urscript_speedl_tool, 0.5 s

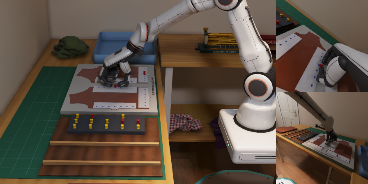R -98 764 1548, 0 100 -1, -100 0 4, 9, tips 24 45 155, 25 89 157, 9 62 105, -14 57 94, -30 55 85. Base. Camera 785, 0 46 89, 100 -1 0

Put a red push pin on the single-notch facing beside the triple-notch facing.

speedl(in_tool([0.001, 0.001, 0.007, 0.00, 0.00, 0.00]), a=5)
rq_move(238)
set_thumb([0.000, 0.000, 0.000])
set_index([0.000, 0.000, 0.000])
set_middle([0.000, 0.000, 0.000])
set_ring([0.000, 0.000, 0.000])
set_little([0.000, 0.000, 0.000])
set_base([0.000, 0.000, 0.000])
